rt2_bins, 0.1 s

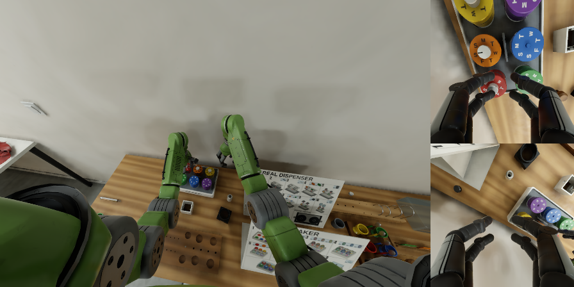R 533 12 244, 0 0 -100, -53 85 0, 32, tips 18 -24 147, 18 24 147, -18 24 147, -18 -24 146. L 517 255 122, 0 0 -100, -97 23 0, 26, tips 18 21 146, 18 -21 147, -18 -20 146, -18 21 146. Base. Camera 110 13 882, 63 10 -77, 16 -99 0

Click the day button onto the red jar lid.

0 128 128 128 128 128 128 189 128 128 128 128 128 128 128 128 128 128 128 128 128 128 127 128 128 128 202 128 128 128 128 128 128 128 128 128 128 128 128 128 128 128
